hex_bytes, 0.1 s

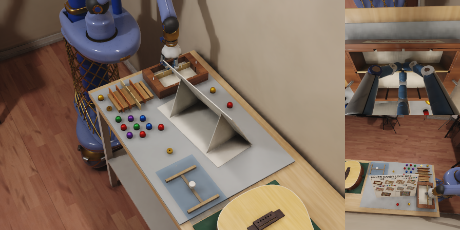R -4 1383 1585, 2 100 -1, 100 -2 0, 8, tips 0 -11 145, 9 4 145, -12 8 146. Base. Camera 1441, 0 73 68, 100 0 0

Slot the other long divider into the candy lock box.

800800800800800800ED18007EE800812810800800800800800800800
